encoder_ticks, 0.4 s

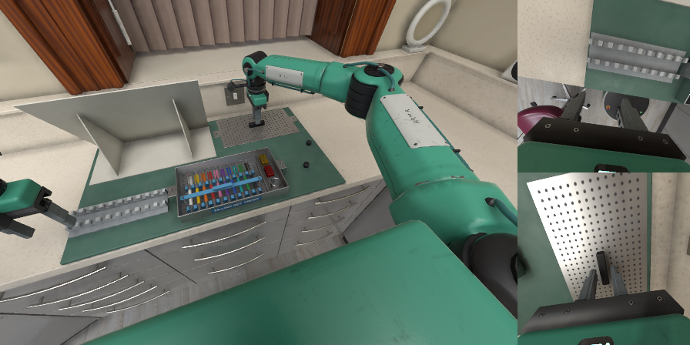R joints 92 26 -99 59 -84 84 -58, 765 -225 51, 0 -1 -100, 100 0 0, 26. L joints 128 74 -121 130 -80 88 52, 420 351 134, 0 0 -100, 0 -100 0, 68. Torso joints 625. Base. Camera 128 -23 511, 60 -20 -77, -31 -95 0
3098,2341,922,2715,1088,3006,1394,26,3503,2895,666,3525,1141,3048,2643,68,625,0,0,2048

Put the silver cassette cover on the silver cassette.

3081,2341,920,2716,1082,2988,1399,26,3503,2896,666,3525,1141,3048,2642,68,625,0,0,2048
